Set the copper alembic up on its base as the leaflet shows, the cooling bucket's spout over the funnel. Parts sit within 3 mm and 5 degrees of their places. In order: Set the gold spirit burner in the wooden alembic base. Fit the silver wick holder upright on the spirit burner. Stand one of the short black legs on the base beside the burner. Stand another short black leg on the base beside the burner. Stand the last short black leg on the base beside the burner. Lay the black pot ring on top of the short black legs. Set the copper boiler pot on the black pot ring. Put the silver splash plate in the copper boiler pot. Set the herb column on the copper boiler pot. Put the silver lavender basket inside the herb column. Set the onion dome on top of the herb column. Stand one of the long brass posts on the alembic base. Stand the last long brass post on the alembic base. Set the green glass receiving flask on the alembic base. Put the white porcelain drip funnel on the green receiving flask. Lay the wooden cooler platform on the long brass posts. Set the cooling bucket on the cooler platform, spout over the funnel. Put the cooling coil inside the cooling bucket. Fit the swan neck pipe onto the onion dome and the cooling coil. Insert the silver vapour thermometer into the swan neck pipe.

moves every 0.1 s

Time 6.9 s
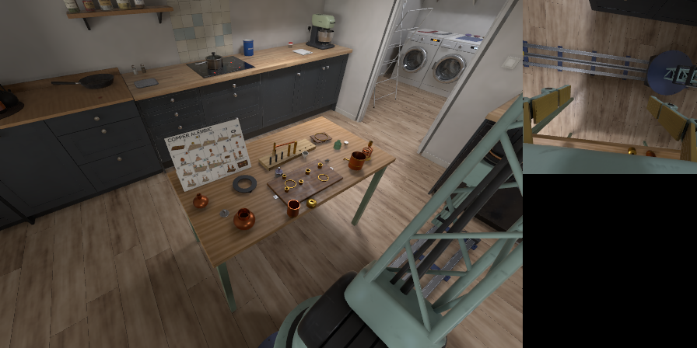C543 R669655365500600500415500447176e618471327

hold
B500498500
B500491500
B500482500
B500473500
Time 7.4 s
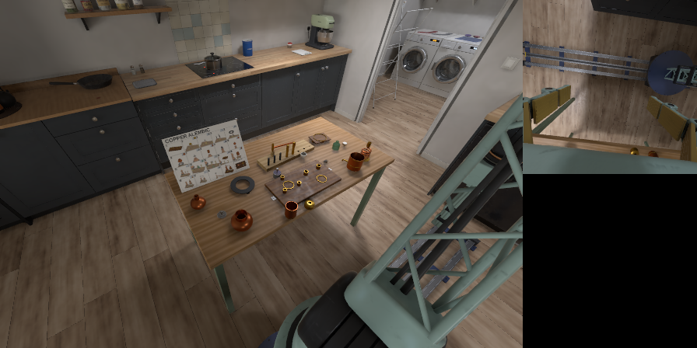C543 R669655365500600500415500447176e616471326

B500465500
B500458501
B501451501
B501446500
B500441500
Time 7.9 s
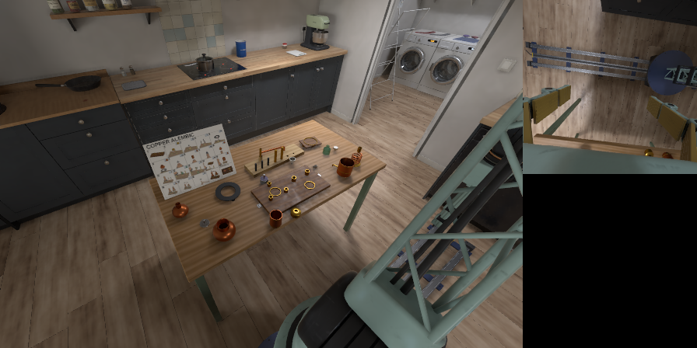C543 R669655365500600500415500447176e615471325

B500437500
B500435501
B500434501
B500434500
B500435500
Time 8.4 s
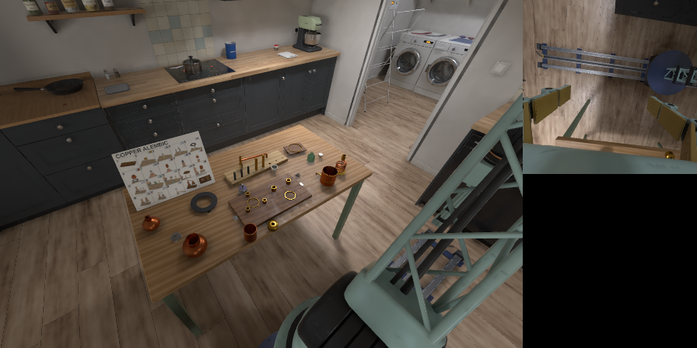C543 R669655365500600500415500447176e614471325

B500437501
B500440501
B500445500
B500451500
B500458500
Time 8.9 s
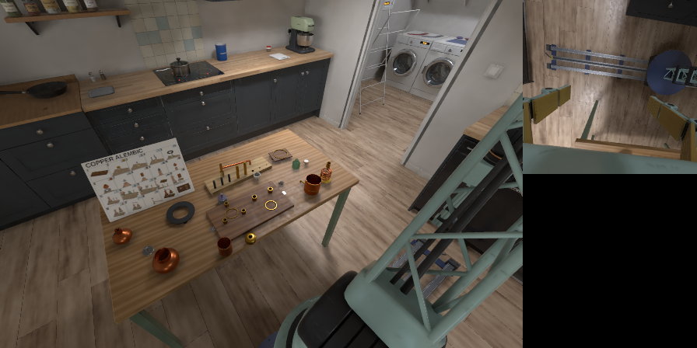C543 R669655365500600500415500447176e616471325

B500465500
B500472500
B500481501
B500490501
hold
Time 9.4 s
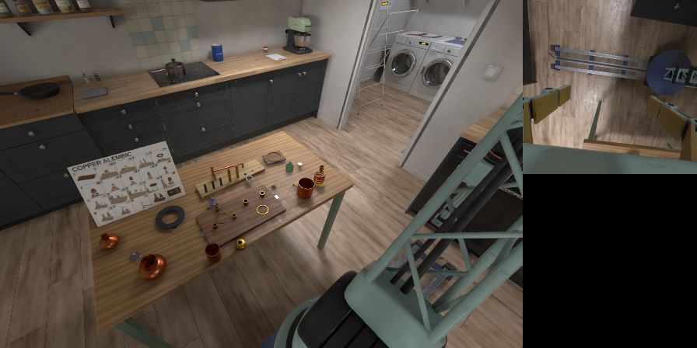C543 R669655365500600500415499447176e618471327

hold
hold
hold
hold
R494502503
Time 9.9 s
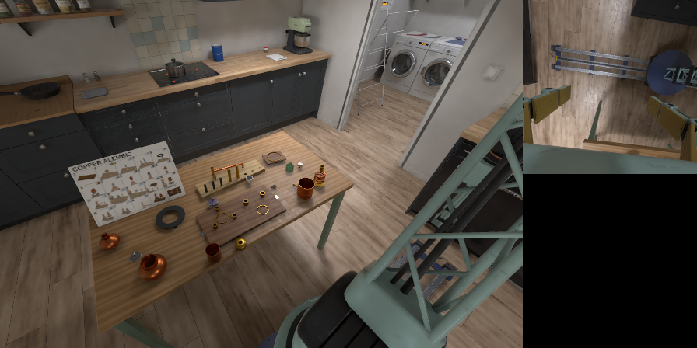C543 R669655365500600500415500447176e618471327

R486504508500500500460
R472508514500500500460
R461510519500500500460
R455512522500500500460
R452513522500500500460
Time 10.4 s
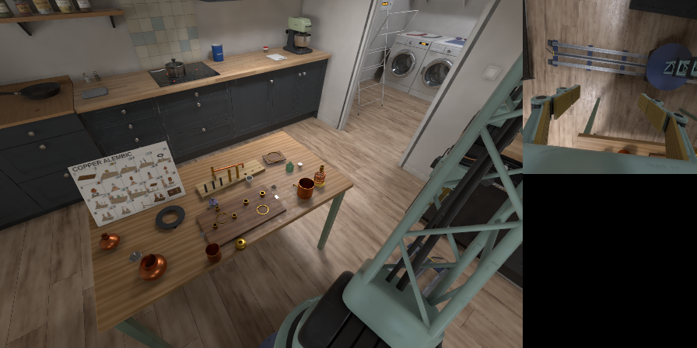C543 R653659373501600500415500447142e611471335

R450514521500500501460
R449513520501500501460
R449513518501499502460
R448513516501499502469
R448513516
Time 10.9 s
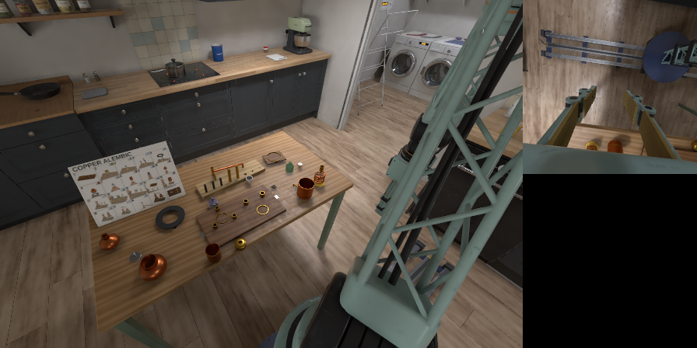C543 R623667385501600499415501447068e598472349

R448513514
R447514512
R447514511
R446514509
R446513508
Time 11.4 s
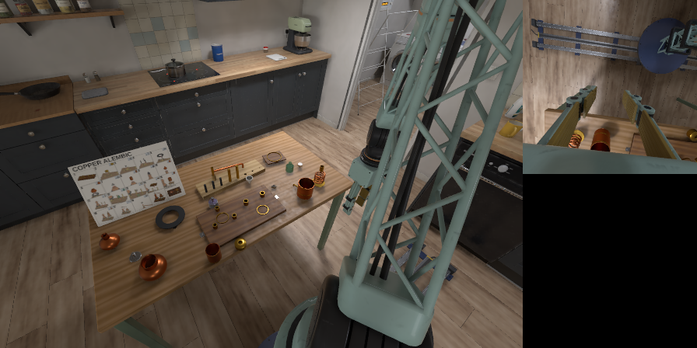C543 R595674391502600500415501447068e583475362

R446514506
R446514504
R446514502
R445513500
R446513498
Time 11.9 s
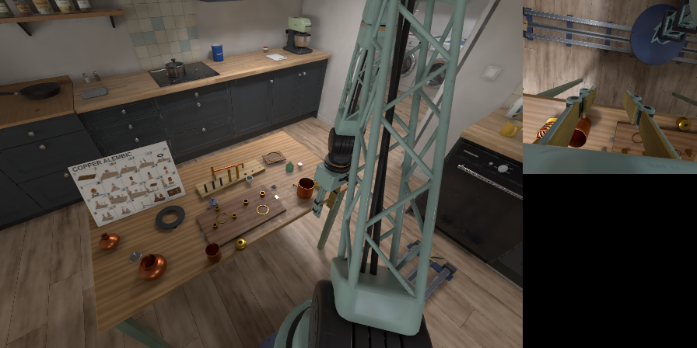C543 R568681393501600500416501446068e563480374

R447513497
R447512497
R447512496
R447511495
R446510494
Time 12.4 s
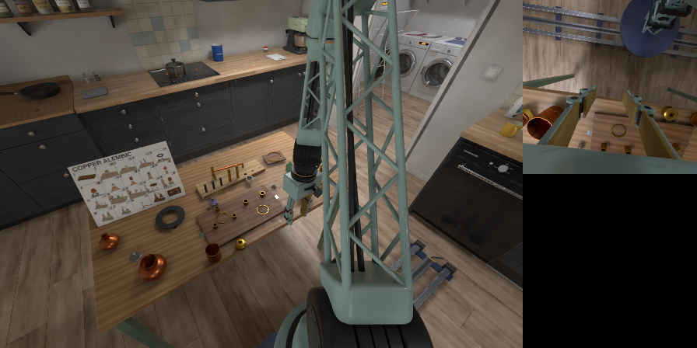C543 R537689389501600500415501447068e539486384

R446510492
R447513489
R449514486
R449514485
R449514483
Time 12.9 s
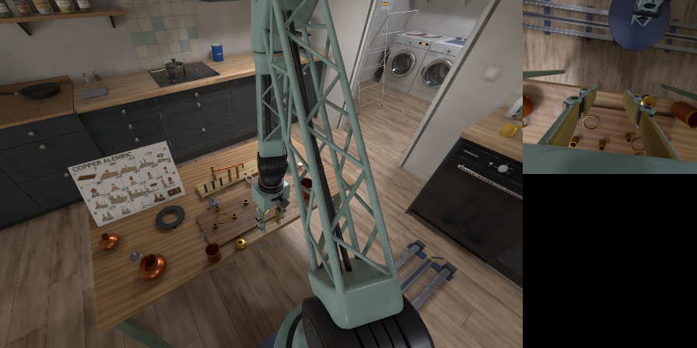C543 R509696383502600500415501447068e509493387

R449513483
R450513481
R452513481
R458512482
R466510485
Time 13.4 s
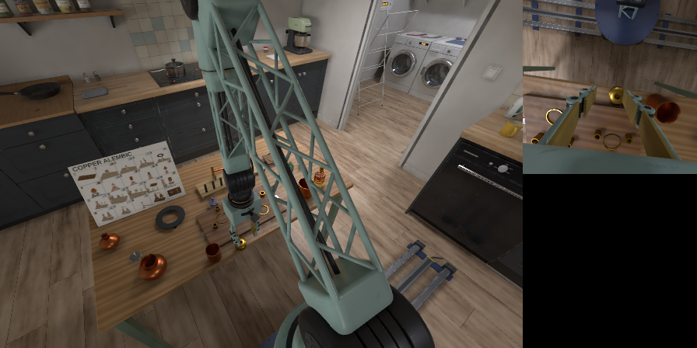C543 R486702374502600500415502447068e480500382

R477507490
R486504495
R494502498
hold
hold
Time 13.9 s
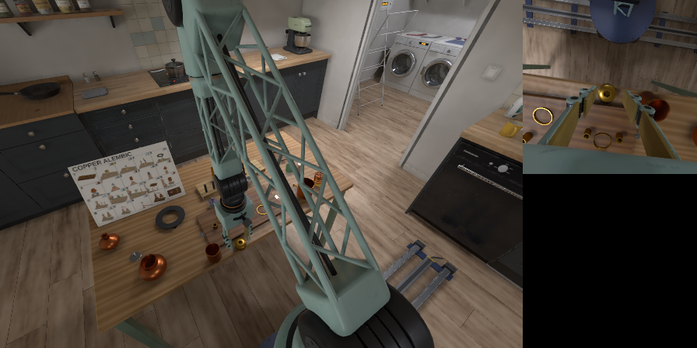C543 R478704371501600500416501447068e472502380

hold
hold
R500493501
R500488502
R501490505
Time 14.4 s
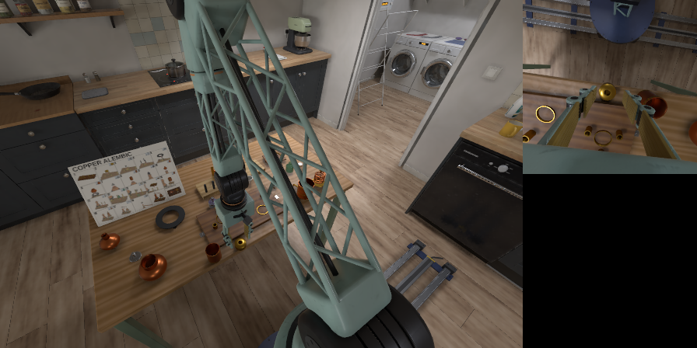C543 R478701371500600500416500446068e474499379

R502499509500501500500
R502506507
R501509503
R499507500
hold
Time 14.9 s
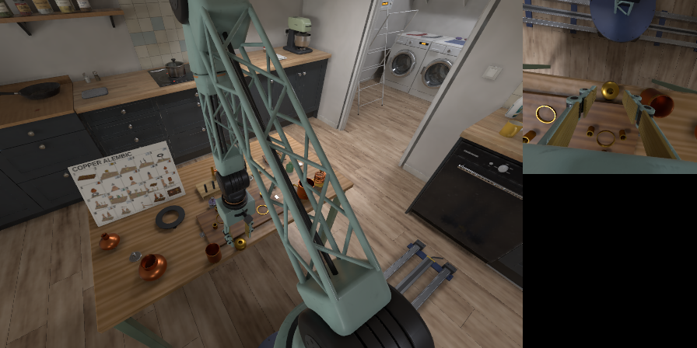C543 R479704373500600500415500447068e475501381

hold
hold
hold
R500503500
R500508500
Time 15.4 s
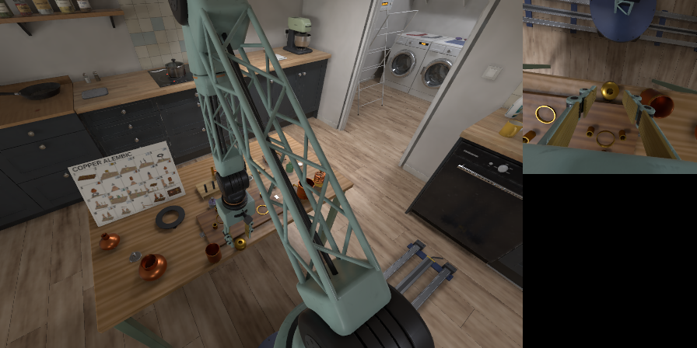C543 R479705374500600500415500447068e475502381

R500514499
R500517499
R499517500
R500514500500500500476
R500509501
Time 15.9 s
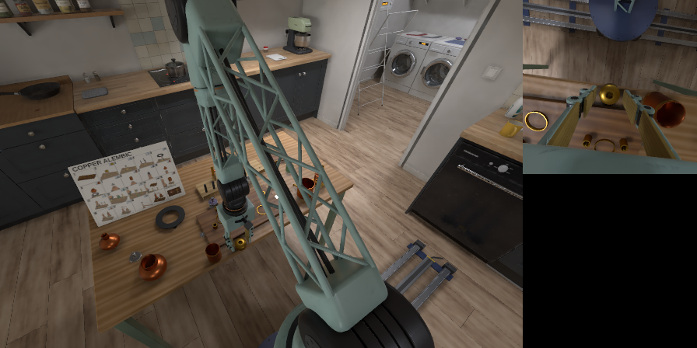C543 R479713373500600500415500447062e472510386

R500505500
hold
hold
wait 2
R500495500500500500490
R500486500
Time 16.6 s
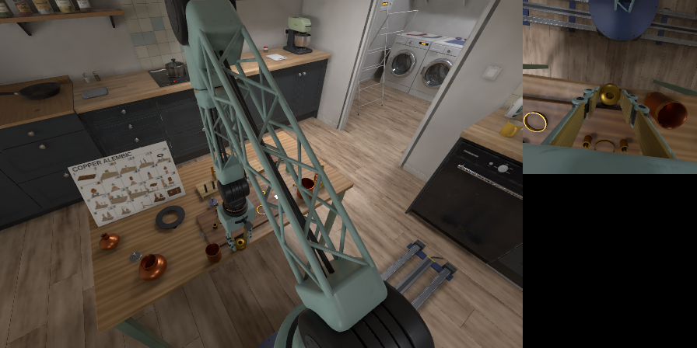C543 R479713373500600500415500447051e471511386

R499472501
R497464504
R492467512
R485476522
R477485534
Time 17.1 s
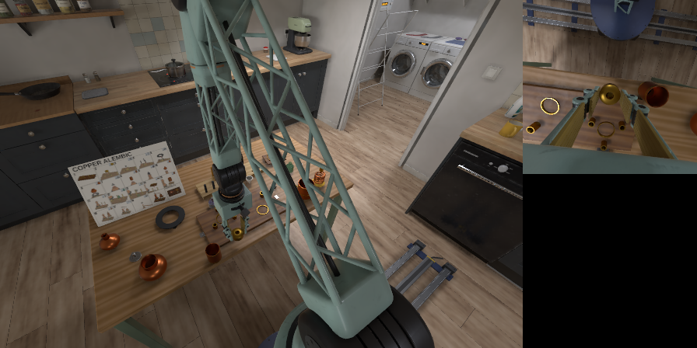C543 R475698378500600500415500447051e477495376

R471491541
R468494544
R469496543
R473500538
R477508532
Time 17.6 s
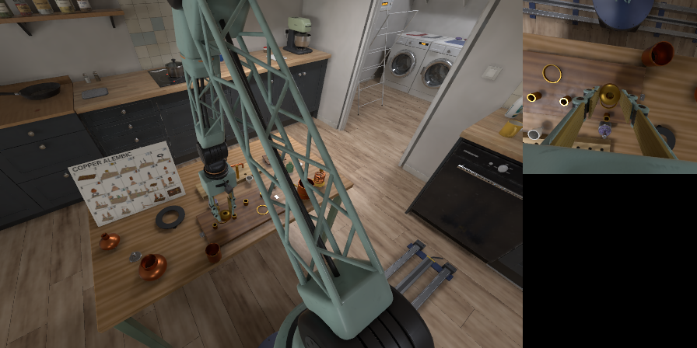C543 R460694401501600498415500447051e474496375

R484518522
R490525513
R496523505
R499515501
R501506499
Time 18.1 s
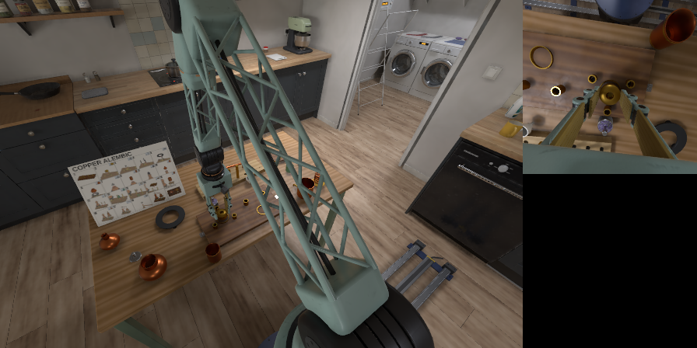C543 R455704407500600499415500447051e470506381

hold
hold
hold
hold
R500503499
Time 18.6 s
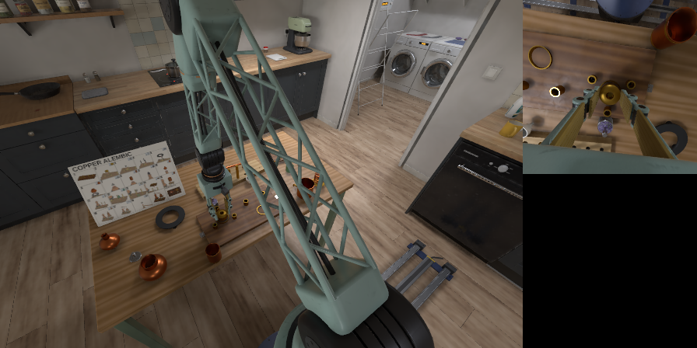C543 R455705407500600500415500447051e470506382

R500506499
R500507500
R500506500
R500505500
R500504500
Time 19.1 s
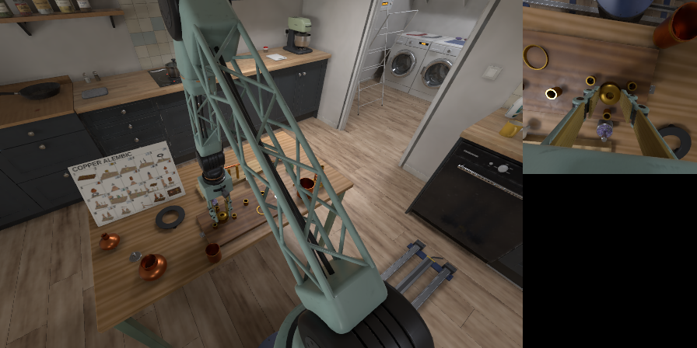C543 R455709407500600500415500447051e469509383

hold
hold
R500500500500500500510
R500500500500500500509
hold
hold
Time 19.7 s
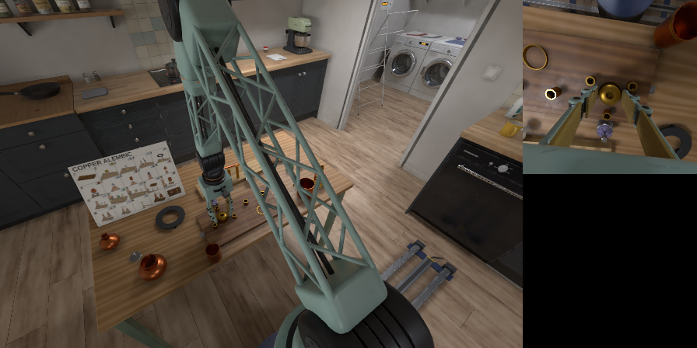C543 R455709407500600500415500447061e469509384

hold
hold
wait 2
R500493500
R500484500
R502472502500499500500
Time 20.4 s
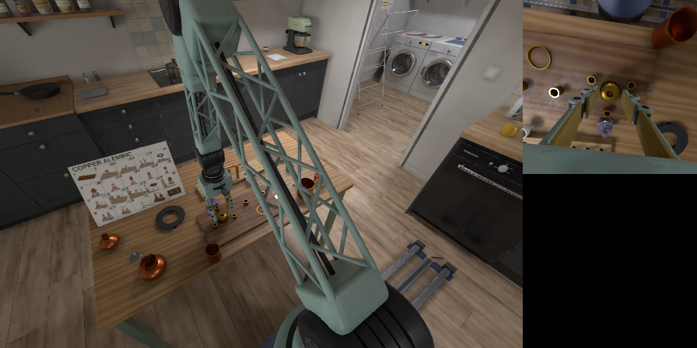C543 R455704407500600500415500447060e470506382

R505466504500498500478
R514470510501495500500
R524480517501492501500
R534494526502489501500
R541503532503487501500
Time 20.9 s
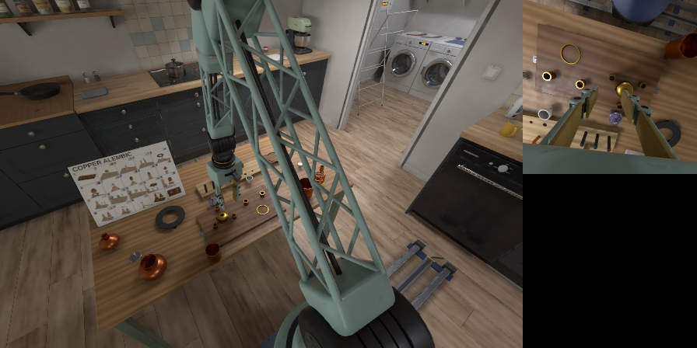C543 R467693416498600503424500435054e482496380

R544507534504485500500
R545508534504485499500
R545507533504485498500
R545508534504485498500
R545508534503485498500
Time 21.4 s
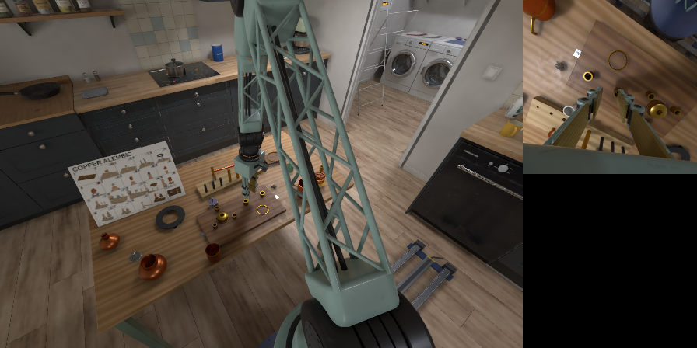C543 R491697434497600507445504416038e502500391

R545507533502486498500
R540507530501487499500
R534506526501489500500
R531506522501490501500
R527505519501491503500
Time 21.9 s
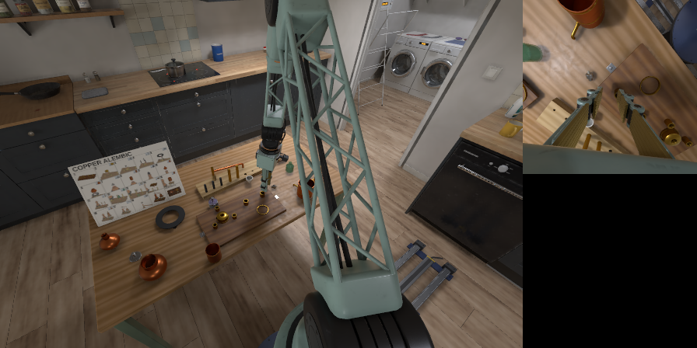C543 R509700447494600506464503407038e520506399

R523506517501492505500
R520506517500493505500
R521505517500492506500
R523506518501492507500
R522507517501492508500
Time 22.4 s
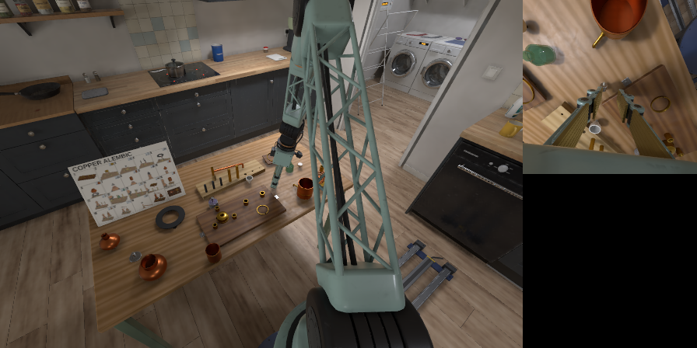C543 R522704457481598503480500402038e536512404

R516506513501494506500
R510503508
R504501503
R500501501501500500500
hold
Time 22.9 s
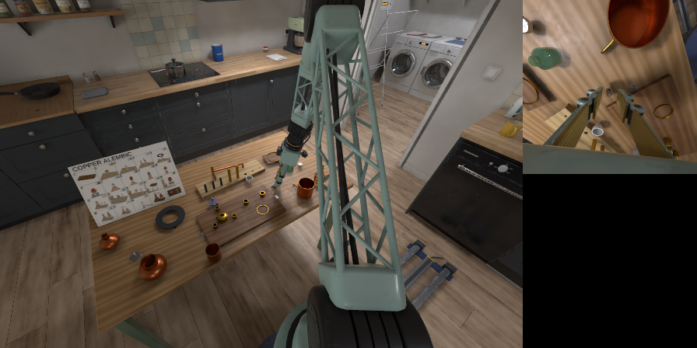C543 R526705460477597503484500401038e543516406

hold
hold
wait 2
R500503500
R500508500500501500500
R500514501
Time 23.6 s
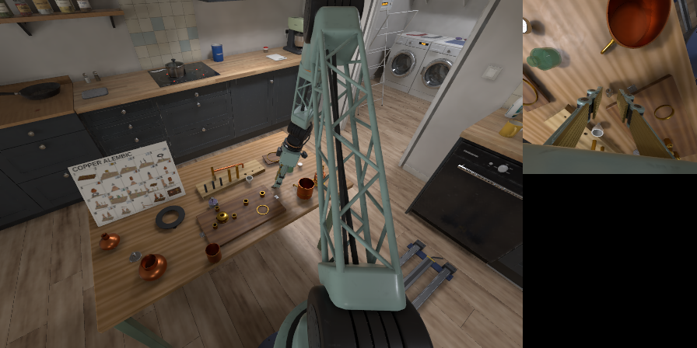C543 R526706460477597504483500401038e543517407

R500518501
R500517500
R500514499
R500509500
R500505500
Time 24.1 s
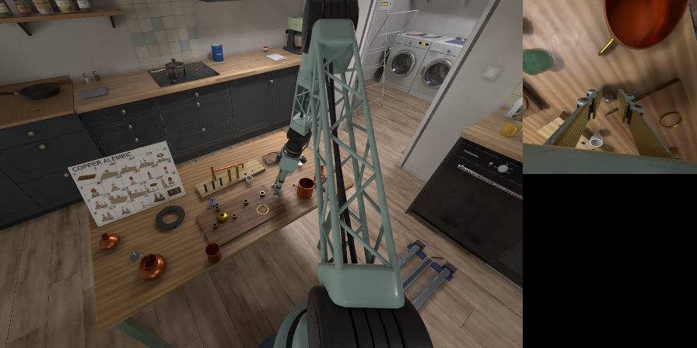C543 R526714460477597504483500401038e543523411

R500502500
hold
hold
R500501500500500500474
hold
hold
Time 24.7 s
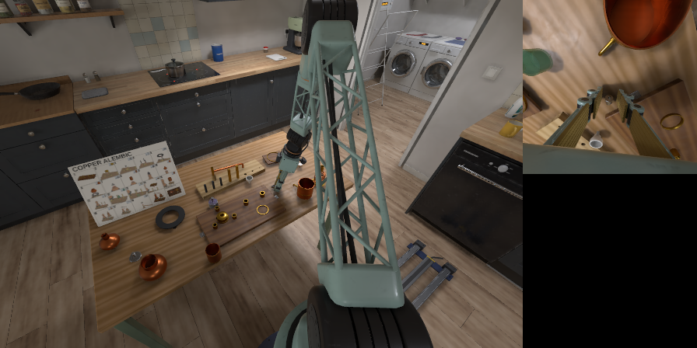C543 R526715460477597504483500401033e543524411

hold
hold
hold
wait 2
R499492500
R498484499500500499500
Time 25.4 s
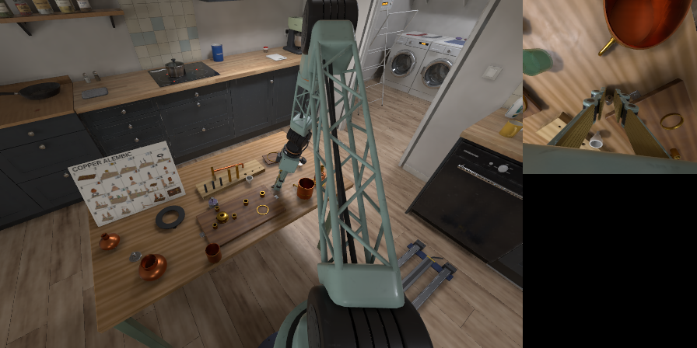C543 R526715460477597504483500401021e543523410

R492475494499500496500
R485473489498500493500
R480477485498501490500
R478484483498501489500
R477489483497500488500
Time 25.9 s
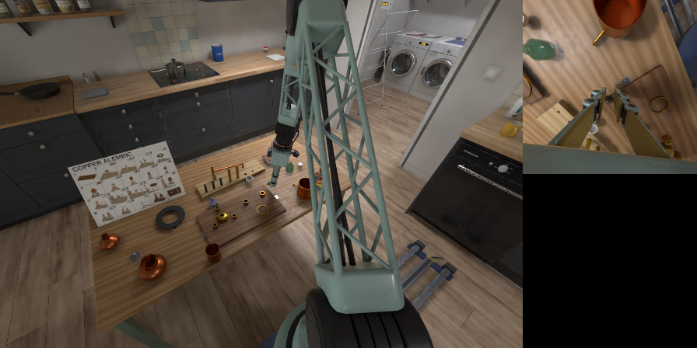C543 R518702454489599503482501402021e530511403

R477489483497500488500
R477490484497501489500
R476490482497501488500
R473493480497501486500
R470495478497501485500
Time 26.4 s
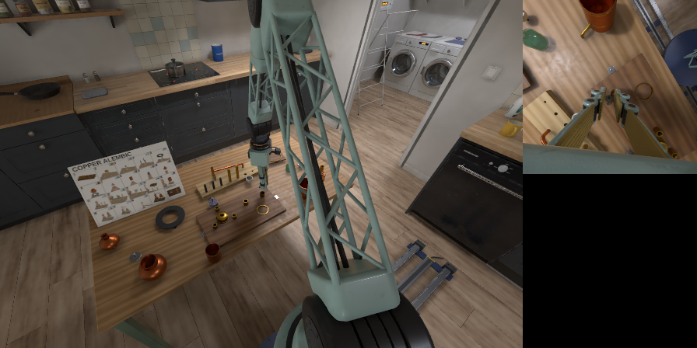C543 R505697445510599498480500402021e508506397

R466494476496501483500
R462493472496501481500
R459493470496501480500
R459493469496501480500
R459493469495501480500
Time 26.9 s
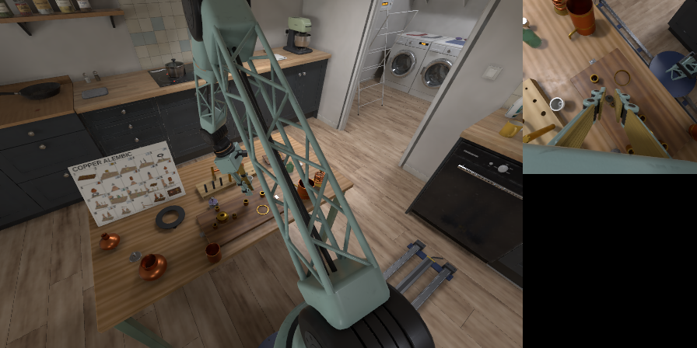C543 R487693432538592493479501402021e475511389

R458493469494502480500
R458493469494502480500
R459494468494502480500
R461497469495502481500
R464500472495501482500
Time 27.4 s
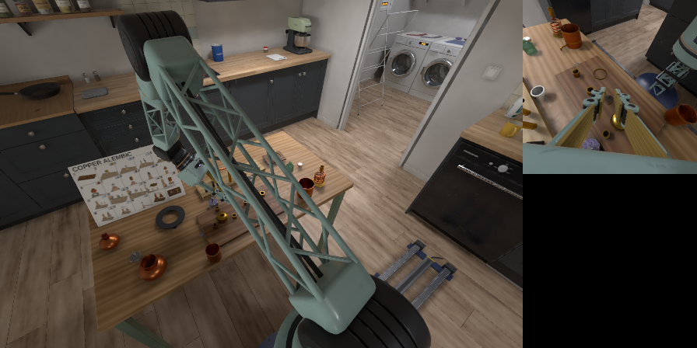C543 R463689415569570484476501403021e444529380

R471510477495501486500
R479522483496501490500
R489525490497502494500
R496519496
R501510499
